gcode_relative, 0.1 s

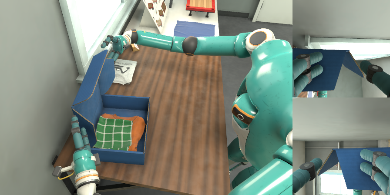R 701 -190 291, 39 91 14, 6 13 -99, 60, tips 0 -39 145, 12 38 147, -12 38 147. L 697 194 292, 41 -90 14, -6 13 99, 59, tips 0 39 145, 12 -38 147, -12 -37 146. Base. Camera 465 564 825, 5 -69 -72, -100 -8 1

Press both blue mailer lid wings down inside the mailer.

T1 G91 G1 X-1.7 Y2.8 Z0.0 A0.0 B0.0 C0.0 S59.7
T2 G91 G1 X-1.2 Y-2.5 Z0.0 A0.0 B0.0 C0.0 S59.8
